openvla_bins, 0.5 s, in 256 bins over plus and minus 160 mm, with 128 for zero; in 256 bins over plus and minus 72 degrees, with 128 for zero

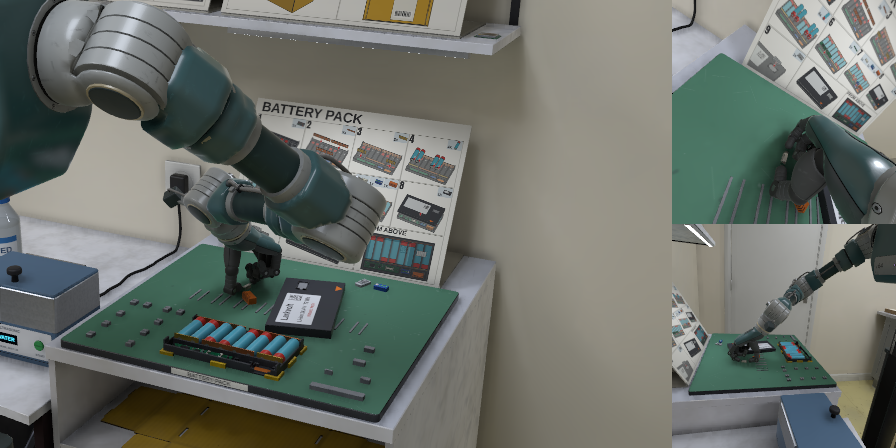R -151 112 1620, -5 94 34, 55 -26 80, 16, tips 17 24 106, 17 68 107, 6 43 73, -10 40 66, -21 39 59. Base. Camera 677, 4 -94 -34

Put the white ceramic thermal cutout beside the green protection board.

128 128 128 128 128 128 22 129 131 129 128 126 128 128 128 129 128 128 129 128 128 129 128 128 128
